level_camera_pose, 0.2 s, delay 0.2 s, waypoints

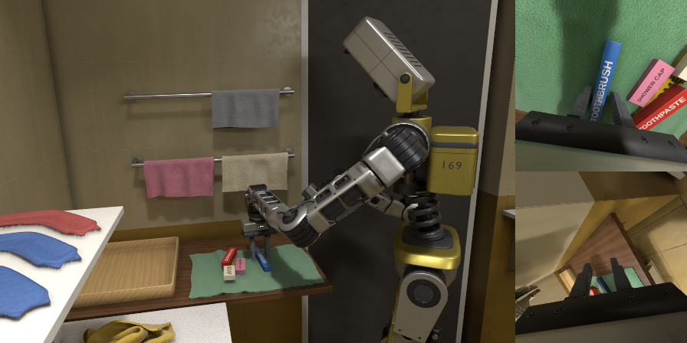R 142 476 1301, -68 71 19, 68 70 -20, 34. L -9 544 1129, 0 100 0, -97 0 -26, 37. Base. Camera 571, -1 23 97, 100 3 0
R535619575432571519568570480034 L498636532500600500403500474037 B500500500

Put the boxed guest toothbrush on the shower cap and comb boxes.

L498637532500600500403500475037
